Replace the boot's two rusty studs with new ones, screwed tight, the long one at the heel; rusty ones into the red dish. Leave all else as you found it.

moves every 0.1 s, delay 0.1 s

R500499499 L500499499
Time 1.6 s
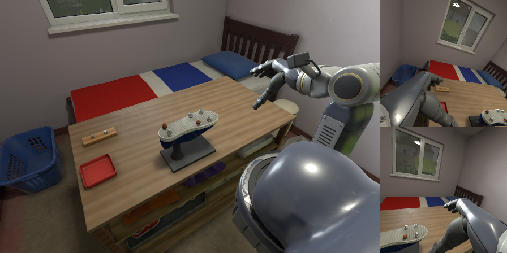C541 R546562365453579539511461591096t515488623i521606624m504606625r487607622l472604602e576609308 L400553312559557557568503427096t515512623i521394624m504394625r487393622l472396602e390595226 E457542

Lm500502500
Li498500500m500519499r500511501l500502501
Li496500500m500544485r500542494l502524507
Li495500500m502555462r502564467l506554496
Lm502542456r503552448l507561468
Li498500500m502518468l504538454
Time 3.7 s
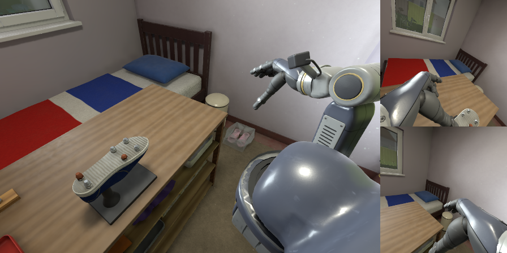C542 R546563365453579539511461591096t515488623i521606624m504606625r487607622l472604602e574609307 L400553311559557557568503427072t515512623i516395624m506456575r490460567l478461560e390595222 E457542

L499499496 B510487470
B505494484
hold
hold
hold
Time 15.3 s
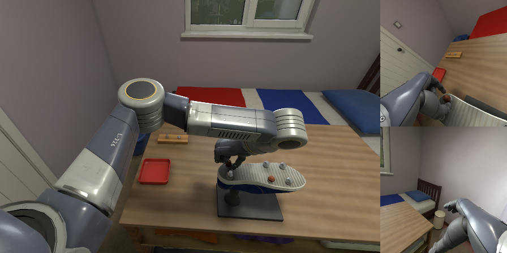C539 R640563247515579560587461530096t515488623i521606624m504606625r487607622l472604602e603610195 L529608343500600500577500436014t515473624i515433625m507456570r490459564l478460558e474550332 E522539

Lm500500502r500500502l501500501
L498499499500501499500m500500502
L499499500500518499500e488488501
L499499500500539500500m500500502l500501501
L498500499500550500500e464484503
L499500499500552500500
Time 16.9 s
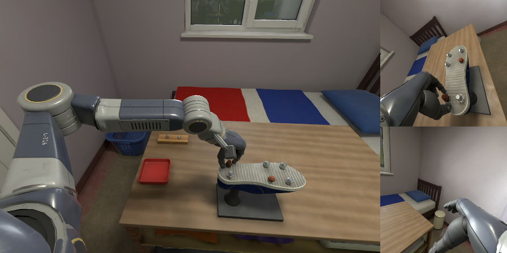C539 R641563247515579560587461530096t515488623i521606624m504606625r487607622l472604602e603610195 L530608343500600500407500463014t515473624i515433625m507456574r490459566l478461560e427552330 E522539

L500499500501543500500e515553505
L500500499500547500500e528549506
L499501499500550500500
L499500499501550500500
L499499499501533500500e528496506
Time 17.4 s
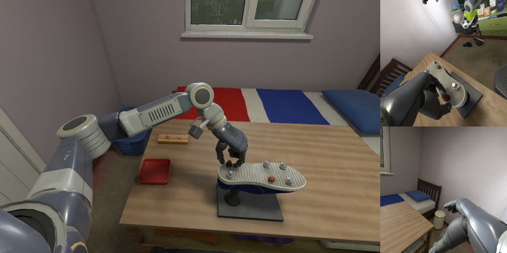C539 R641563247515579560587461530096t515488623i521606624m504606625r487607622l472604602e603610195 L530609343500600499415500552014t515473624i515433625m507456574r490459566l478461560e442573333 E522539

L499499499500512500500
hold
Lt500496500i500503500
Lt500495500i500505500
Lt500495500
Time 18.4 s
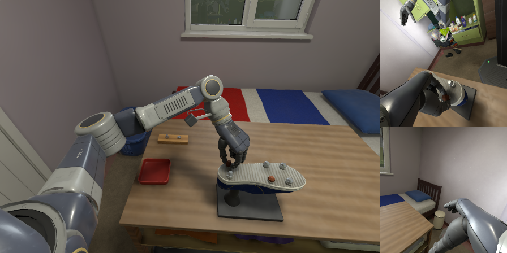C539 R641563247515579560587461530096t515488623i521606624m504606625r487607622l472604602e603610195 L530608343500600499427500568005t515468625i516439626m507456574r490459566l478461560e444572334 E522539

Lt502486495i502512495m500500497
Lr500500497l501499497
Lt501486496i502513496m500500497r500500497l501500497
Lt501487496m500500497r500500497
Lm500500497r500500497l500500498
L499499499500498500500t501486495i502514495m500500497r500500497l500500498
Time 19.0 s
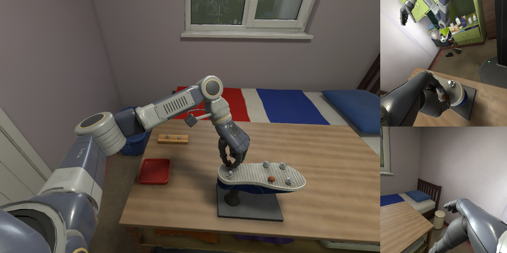C539 R641563247515579560587461530096t515488623i521606624m504606625r487607622l472604602e603610195 L530609343500600499427500568003t515467624i516440625m507456569r490459561l479460555e444572334 E522539

L499499499501480500500t501485495m500500497l500500498
L498500500501460500500m500500497r500499497l500499498e466500493
L498499500500452500500t501484495m500500497l500499498
L498499500500453500500e471487493
L499500500500455499500t503485495i503515495m500499497r500499498l500499499
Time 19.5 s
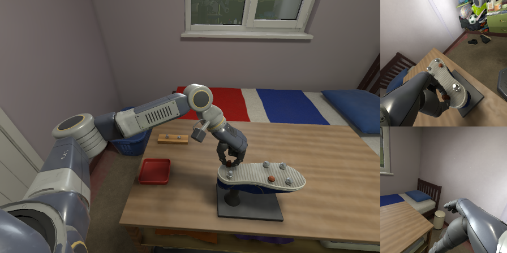C539 R641563247515579560587461530096t515488623i521606624m504606625r487607622l472604602e603610195 L530608343499600500400499508003t514466624i516440625m507456565r490459557l479459552e430570331 E522539

L499499500500458499500
L499499499500459500500e497486500
Re500500502 L499500499500458500500
L499500499500458500500
L499499499500455500500e529486510
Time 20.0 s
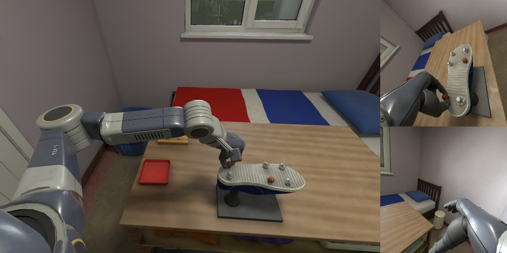C539 R641564247515579560587461530096t515488623i521606624m504606625r487607622l472604602e603610195 L530608343500600500424500435004t515466624i517440626m507455563r490458556l478458551e431562332 E522539

L499500499500450500500
L499500499500448500500e550490510
Re503500499 L499499499500447501500e556492507
L499500499500446501500e557485502
L499500499499446501500e556470495
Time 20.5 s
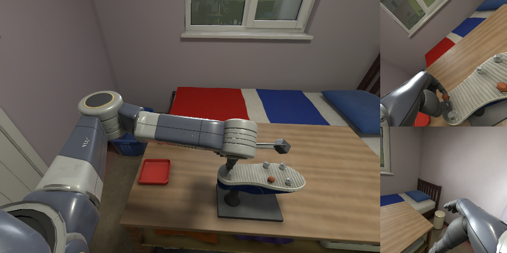C539 R641564247515579560587461530096t515488623i521606624m504606625r487607622l472604602e602610195 L530609343501600500500500400004t515466624i517440626m507455563r490458556l478458551e450558336 E522539

L499500499499447501500e552460489
L499500499500447501500t504485495r499499500l500500499e546464485
L499499499500459501500t502492498i500507498r500499500e535472485
L499499499499480500500t499500500i500501500r500501500l500500501
Lt500502500i500499500r500501500l500500501e505491496
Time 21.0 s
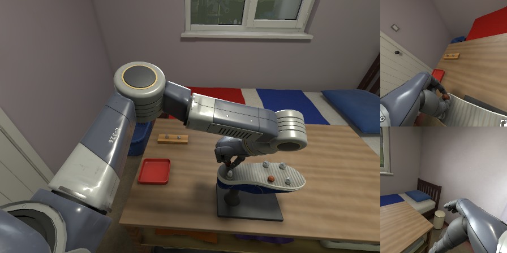C539 R640564247515579560587461530096t515488623i521606624m504606625r487607622l472604602e602610195 L529608343500600501577500436005t514467624i516439626m507455563r490457556l478458551e475540330 E522539

Lt500503500i500498500
L499499499500513500500t501503500i500496500e495489498
L499500499500534500500t501505500i500494500m500501503r500500502l500500501
L498499500500549500500t500503500i499496500m500501506r500502503l500500503
L498499500500553500500t500502500r500501506l501502505
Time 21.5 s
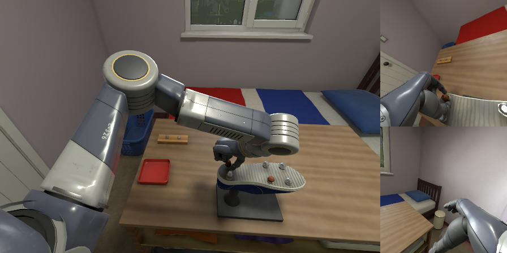C539 R640564247515579560587461530096t515488623i521606624m504606625r487607622l472604602e602610195 L529609343500600500551500414012t515472624i517435626m507456564r490458557l478459552e471535329 E522539

L498499500500553500500m499500506r500501504l501501503e450502505
L499500500500553499500m499500506l501502504
L499500499500552499500r500500502
L499499499500550500500r500500502l501501503e448520499
L499499500500546500500r500500502
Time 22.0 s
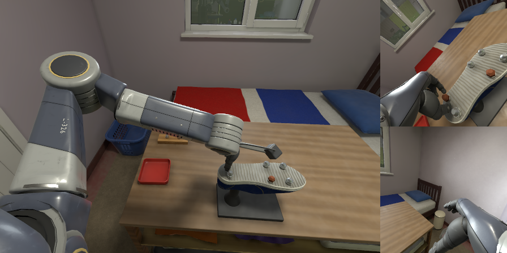C539 R641563247515579560587461530096t515488623i521606624m504606625r487607622l472604602e603610195 L530608343499600500455500411013t515473624i516433626m506456573r490460563l479461558e445536331 E522539

L499500500499541499500m500500501r500500502l500500501
L499500500499538499500r500500502
L499499500500537499500
L499499501500537499500
L500499500500537499500
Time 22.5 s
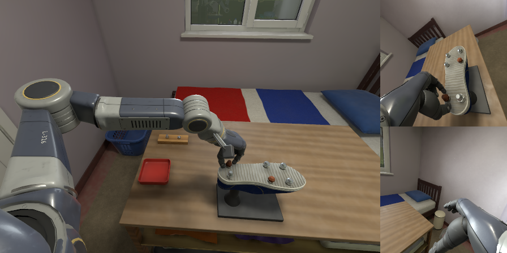C539 R641564247515579560587461530096t515488623i521606624m504606625r487607622l472604602e603610195 L530608343500600500406500466013t515473624i516433626m506456574r490460566l478461559e428548329 E522539

L500499500501539500500e508551505
L499500499501544500500
L498502499500549500500
L499500499501552500500
L500499498501545500500t500495500i500507499
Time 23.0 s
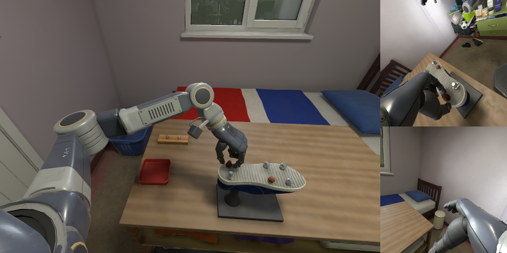C539 R641564247515579560587461530096t515488623i521606624m504606625r487607622l472604602e603610195 L530609343500600500416500555013t515473624i516433626m506456574r490460566l478461559e439570333 E522539

L500499498500524500500
Lt500495500i500506500
Lt500501500i500504500
L498500500501499500500t500501500i500504500
Lt501496499i501504499
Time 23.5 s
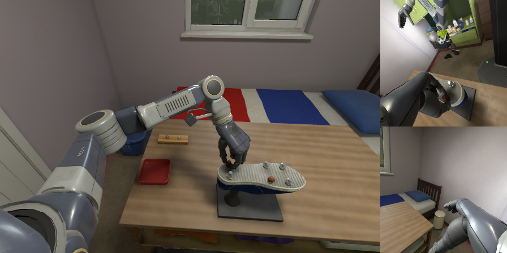C539 R641564247515579560587461530096t515488623i521606624m504606625r487607622l472604602e602610195 L530609342500600500429500571007t515470624i515440626m506456574r490460566l478461559e445571334 E522539

L499500500500490500500t501489497i501509496m500500498r500500498l501499498e491499499
L498500500500470501500t502484495i503514494m500500497r500500497
L497499500500455500500i502514495l501500497e461495492
L497499500500452499500m500500497r500500497l500500498
L498499500500453500500t502487496m500500497r500500497l500500498
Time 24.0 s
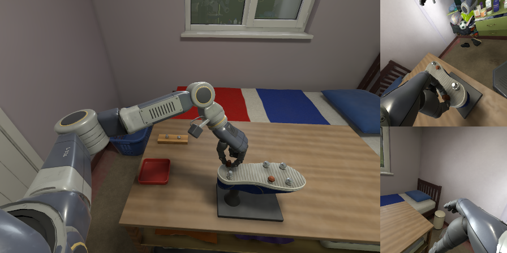C539 R641563247515579560587461530096t515488623i521606624m504606625r487607622l472604602e603610195 L530608343500600500404500529003t515467624i516441625m506456571r490460563l479461557e435569332 E522539

L499499500501456500500m500500497l500500498e482473496
L499499500501459500500m500500497r500500497l501499498
L498499499500461500500e500480500
L498499499500461499500m500500497r500499497l500499498
L498499499500460499500
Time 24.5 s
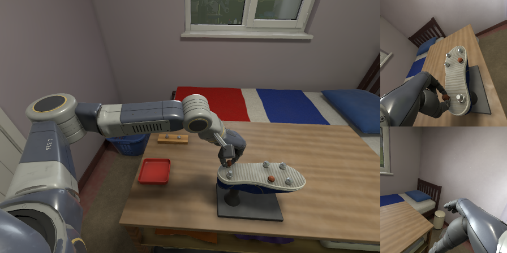C539 R641563247515579560587461530096t515488623i521606624m504606625r487607622l472604602e603610195 L530608343500600500416500446004t515467624i516441625m506456567r490460559l479459554e428556331 E522539

L499499499500457500500m500500497l500500498
L499499499500453500500e542486509
L499499499500449500500m500499497r499499499l500499499
L499499499500447500500e556494506
L499500499500447500500e557497502
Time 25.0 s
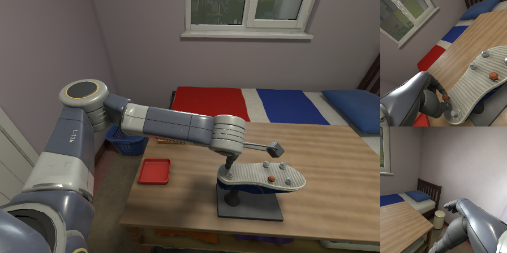C539 R641563247515579560587461530096t515488623i521606624m504606625r487607622l472604602e603610195 L530608343501600500480500402004t515467624i516441625m506455563r490459557l478459552e444551334 E522539

L499500499499447501500r500499499l500500499e554485496
L499500498499446501500e551470489
L499500498500446501500e548469484
L499499499500459500500t501493498i501507498e534482487
L499499499500481499500t500501500i500501500l500500501
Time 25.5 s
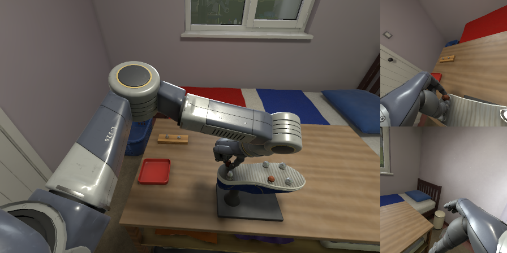C539 R641564247515579560587461530096t515488623i521606624m504606625r487607622l472604602e602610195 L529608343499600501571501429004t514467624i516441625m506455562r490458556l478459551e472541331 E522539

L499499499t500502500i500499500r500500501
Lt501503500i500498500
L499500499499513500500t501503500i500497499
L499500499500534500500t501504500i500494499m500500502r500501502l501500501e479489502
L499499500500548500500t500502500i499494499m500503504r500502504l501501504
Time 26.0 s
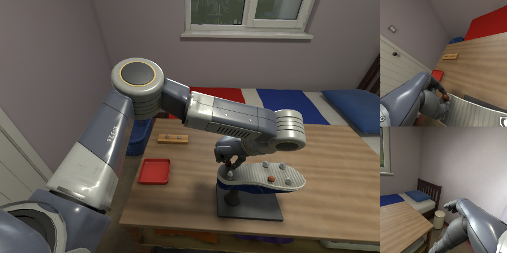C539 R640563247515579560587461530096t515488623i521606624m504606625r487607622l472604602e602610195 L529608343500600500567500425010t514471624i516438625m506455562r490458557l478458552e474539330 E522539

L498499500500552500500t500501500i499496500m500501505r500501503l501502505
L498500500500553500500m500501508r500500502l500501503e450504506
L499500500500553500500i500500501r500500502l500500503
L499499499500551499500m500500505l500500502e446507498
L499499499500549499500r500500502
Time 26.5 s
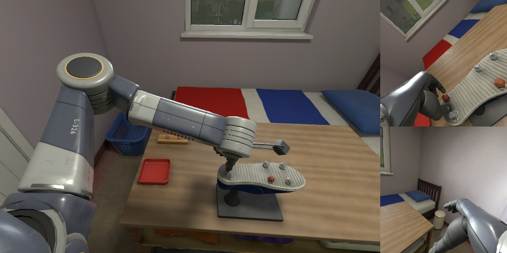C539 R641564247515579560587461530096t515488623i521606624m504606625r487607622l472604602e603610195 L530609343499600500474500403013t514473624i515432625m506457571r490459562l478460557e451537332 E522539

L499499499500547499500m500500502r500500502l500500501e456512494
L499499500499542499500r500500502l500500501
L500499501499538499500r500500502
L500500501500536499500r500500502
L499499500500535499500
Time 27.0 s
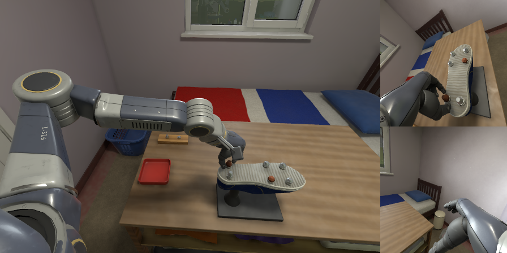C539 R641564247515579560587461530096t515488623i521606624m504606625r487607622l472604602e603610195 L530608343500600500412500453013t514473624i515433626m507457574r490459564l478460559e430544329 E522539

L499499500500535500500l501501501e497540504
L500499500501538500500r500500501e508557506
L499500499501544500500e519558506
L498501499500548500500
L499501499500551500500
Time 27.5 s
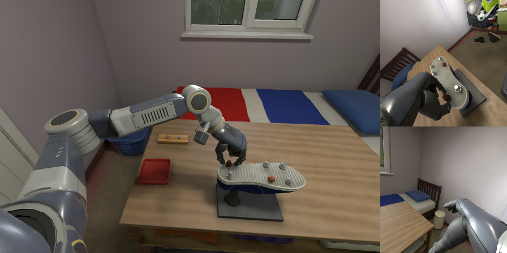C539 R641563247515579560587461530096t515488623i521606624m504606625r487607622l472604602e603610195 L530608343500600500403500525013t514473624i515433626m507457574r490460566l479461560e431568331 E522539

L500500499501546500500
L500499498501526500500
L499499499500508500500
hold
Lt500497501i500506500
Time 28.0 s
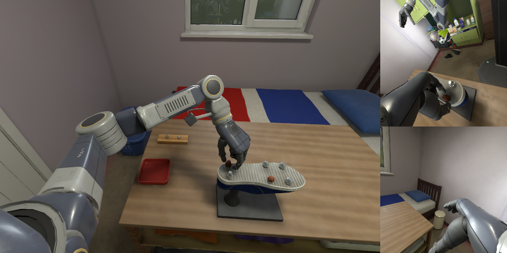C539 R641563247515579560587461530096t515488623i521606624m504606625r487607622l472604602e603610195 L530608342500600499429501570013t514473624i515433626m507457574r490460566l479461560e445572334 E522539

hold
Lt501496500i501506499
Lt501494500i501507500
Lt500494500
L498499499t500499500i500501500
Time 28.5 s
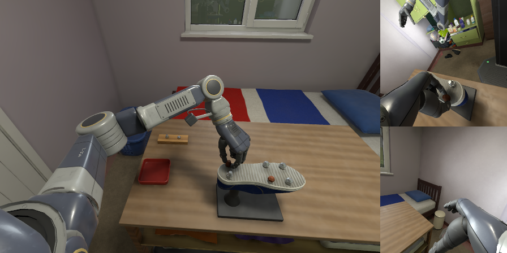C539 R641564247515579560587461530096t515488623i521606624m504606625r487607622l472604602e603610195 L530608343500600499428501570005t515469625i516440626m507457574r490460566l479461560e445572334 E522539

Lt501494498i501506497m500500499r500500499l500500499
Lt502488496i502512495m500500497r500500497l500500497
Lt502485495i503515494l501500497
Li502514495m500500497r500500497
Lt501485495i502515495m500500497r500500497l501499497
Lm500500497
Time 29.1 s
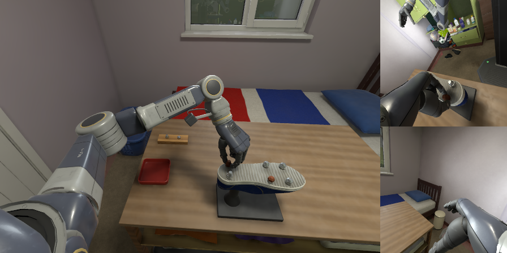C539 R641563247515579560587461530096t515488623i521606624m504606625r487607622l472604602e603610195 L530608342500600499428501570003t515467624i516441625m507457570r490460562l479461556e445572334 E522539

Lm500500497r500500497
L499499499501494500500t502486496m500500497r500500497l500500498e495497500
L499499500501473500500
L498499500500456500500t502486496i502514495m500500497r500499497l500500498e462498492
L497499500500452500500i502513495m500500497l500499498
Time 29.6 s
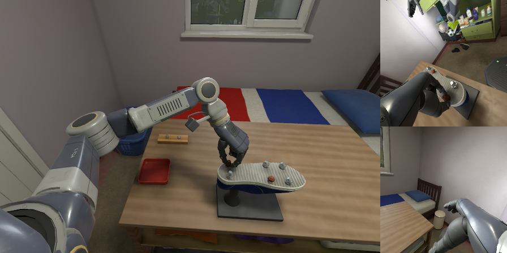C539 R641563247515579560587461530096t515488623i521606624m504606625r487607622l472604602e603610195 L530608343500600500412500548003t515467624i516441625m507456566r490460559l479460553e440571333 E522539

L498500500500453500500
L498500500500455499500t502487496m500499498r499499499e479479494
L498499500500458499500l500499499
L498499499500459500500r499499499e500482502
L498499499500459500500
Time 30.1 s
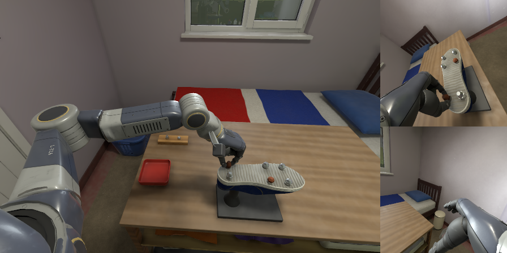C539 R641564247515579560587461530096t515488623i521606624m504606625r487607622l472604602e602610195 L530609343500600500409500459004t515467624i516440625m507455563r490458556l478458551e427562330 E522539

L498499499500458500500
L498500499500456500500
L498500499500452500500e541488510
L498499499500449500500
L499499499500447500500e554494507
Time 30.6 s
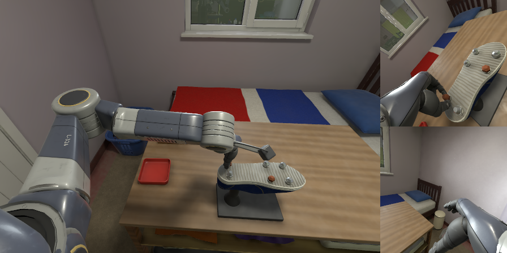C539 R641563247515579560587461530096t515488623i521606624m504606625r487607622l472604602e603609195 L529608343500600500472500404004t515467624i516441625m507455563r490458556l478458551e444555335 E522539

L499500499500446500500e556491502
L498500498500447501500e554475495
L498500498500447501500e549464489
L499500499500447500500t502488496i502512496r500499500e546464484
L499499499500461500500t501494498i501506498e532475486
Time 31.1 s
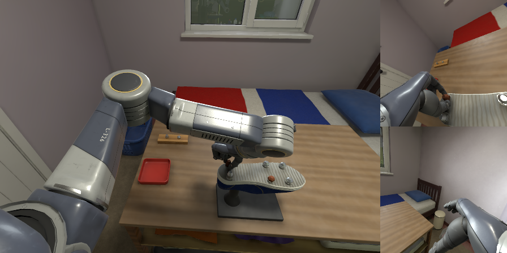C539 R640564247515579560587461530096t515488623i521606624m504606625r487607622l472604602e602610195 L529608342500600500566500425004t515467624i516441625m507455563r490458556l478458551e472542331 E522539

L499499499500483500500t500501500i500499500r500501500
Lt500502500i500498500r500501500
Lt500503500i499498500
L498499500500515499500t500503500i499497500
L499499500500536499500t500504500i499495500m500501503r500501502l500501502e475489503
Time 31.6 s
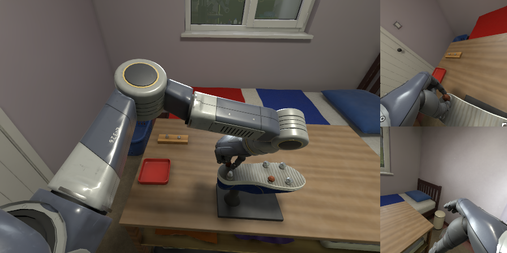C539 R640563247515579560587461530096t515488623i521606624m504606625r487607622l472604602e603610195 L529608342500600500575500434008t515470624i515438625m507455563r490458556l478458551e475539329 E522539

L498499500500549500500i500496500m500500504r500501503l500501503
L498500499500553500500m500503506r500501507l501502506
L499500500500553500500i500499500m499501506l500500504e450504505
L500499500500553499500m499500504r500500504l500500502
L500499500500552499500m500499504r500500502l500500502e445508498
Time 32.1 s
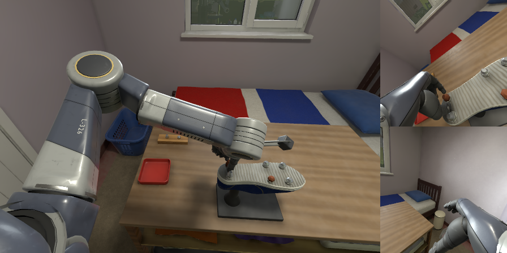C539 R640563247515579560587461530096t515488623i521606624m504606625r487607622l472604602e603610195 L529608343499600500491500400013t514473624i515433625m506458570r490460563l478460556e455536332 E522539

L499499499500550500500m500499504r500500502
L499499499500546500500m500500502r500500502e458512494
L499500500499541499500m500499502r500500502l500500501
L499500501499538499500l501500501
L500500501500536499500m500500501e483522499
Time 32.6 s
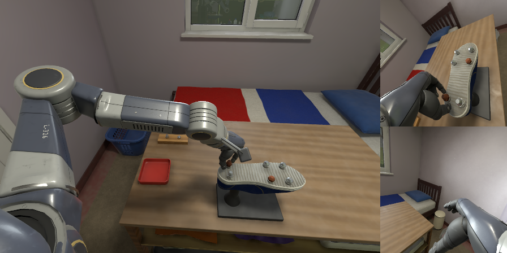C539 R641563247515579560587461530096t515488623i521606624m504606625r487607622l472604602e603610195 L529608342499600500418499443014t514473624i515433625m506457573r490460566l478460558e431542329 E522539

L500499500500536499500
L499499500500536500500l500501501e499545505
L499499500501539500500e508561506
L499500499500544500500e521556506
L499501499500548500500
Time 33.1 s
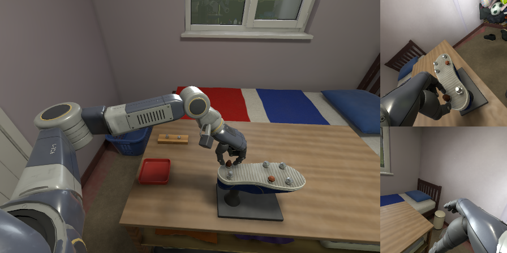C539 R641563247515579560587461530096t515488623i521606624m504606625r487607622l472604602e603610195 L530608343500600500401500510013t514473624i515433625m506457574r490460566l479461559e428563331 E522539

L500501499500551500500
L500499498501545500500t500495500i500505500
L499499498501524500500
Lt500495500i500505500
Lt501495500i501506500
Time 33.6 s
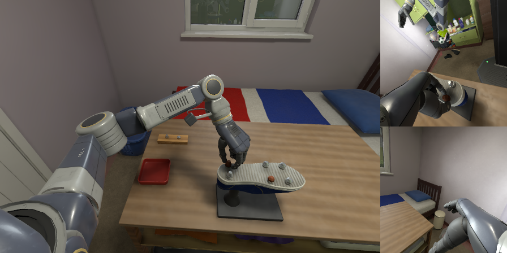C539 R640564247515579560587461530096t515488623i521606624m504606625r487607622l472604602e602610195 L529608342500600500429500571008t515470624i515437626m506457574r490460566l478461559e444572334 E522539

Lt501500500i501505500
L499500500500499500500t500499500i500502500
L499500500500491500500t501494498i501506497m500500499r500500499l500500499e491498499
L499500500500470500500t501489497i502510496m500500497r500500497l501500498
L498500500500455500500t501486496i502512496l501499497e462497492
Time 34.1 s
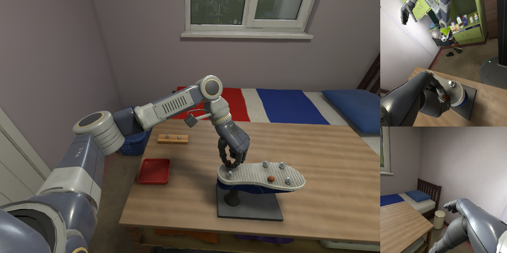C539 R641563247515579560587461530096t515488623i521606624m504606625r487607622l472604602e602610195 L530608342499600500416499554004t515468624i516441625m506457573r490460565l479461559e439571333 E522539

L497499500500452499500m500500497r500500497
L498499500500453500500i501512496m500500497r500500497l501499497
L499499500500456500500t502489496i502513495m500500497r500500497
L499499500501458500500m500500497r500500497l500500498
L499499499500459500500m500500497r500500497l500500498
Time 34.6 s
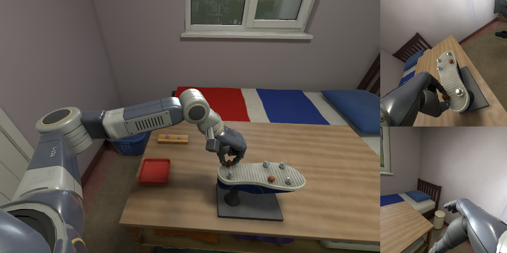C539 R641563247515579560587461530096t515488623i521606624m504606625r487607622l472604602e603610195 L530608343499600500402499480003t514466624i516440625m506456569r490460561l479460555e427566330 E522539

L499499499500459499500
L498499499500458499500i501512496m500500497r500499497l500499498
L498499499500455500500
L499499499500451500500
L499499500500449500500t502489497m500499498r500499499l500499499e551493509
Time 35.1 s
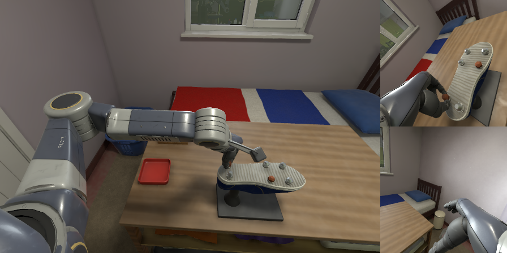C539 R641563247515579560587461530096t515488623i521606624m504606625r487607622l472604602e603610195 L529608342500600500456500410003t515466624i516440625m507456565r490459557l479459552e439557334 E522539

L499499500500447500500
L499499499500447501500e557489501
L499500499500447501500t502487496r499499499e553472495
L498500499500446500500e550462488
L498499499500447500500t502489497i502510497e545464484
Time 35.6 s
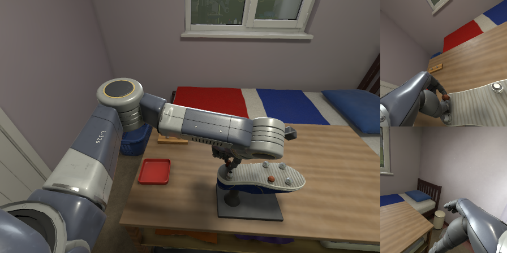C539 R641564247515579560587461530096t515488623i521606624m504606625r487607622l472604602e603610195 L529608342500600500552500414004t515467624i516441625m507455563r490458556l478458551e468546333 E522539

L499498499500463500500t501495499i501505499e530474486
L499499500500485500500t500501500i500499500r501500500
Lt500502500i499499500e503494497
L498499499500501499500t500503500i499498500e501491497
L499499499500517499500t501503500i500496500e492488498
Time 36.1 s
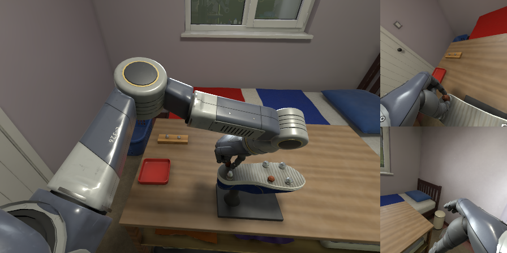C539 R640563247515579560587461530096t515488623i521606624m504606625r487607622l472604602e603610195 L529608343500600500577500436007t514470624i516439625m507455563r490458556l478458551e476538329 E522539

L499500500499538500500t501503500
L498500500500550500500i500497500m500500502r500501502l500501501
L498499500500553500500i499498500r500501504l500502504e454500507
L499500499500553500500i499498500m500501507l500501503e447516510
L500500499500552499500m500501504r499501506l501501505
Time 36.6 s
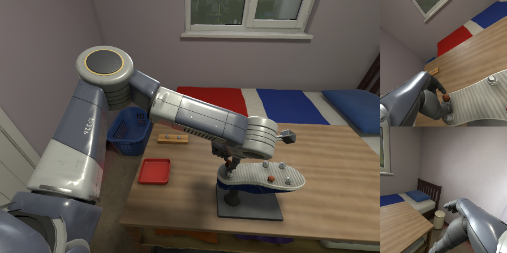C539 R640563247515579560587461530096t515488623i521606624m504606625r487607622l472604602e603610195 L529608343499600500509500400013t515473624i515435625m507456565r491459559l478460553e461534331 E522539

L500499500500552499500l501501504
L499499499500551500500m500501504r500501504l501501504e450509494
L499499499500547499500r500500502l500500502
L499499500499541499500r500500502l500500502
L499499501499537499500m499500502l500500501e479518497
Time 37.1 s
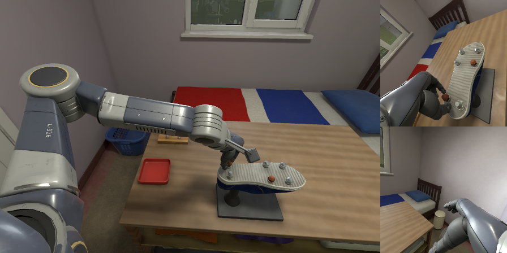C539 R641563247515579560587461530096t515488623i521606624m504606625r487607622l472604602e603610195 L529608342499600500425500433012t515473624i515433625m507458572r490460565l479461559e434541330 E522539

L500500501500536499500m499499502
L499500500500536499500
L499499499500537500500m500499501e498543504
L499499499501541500500e511555506
L499500499500546500500
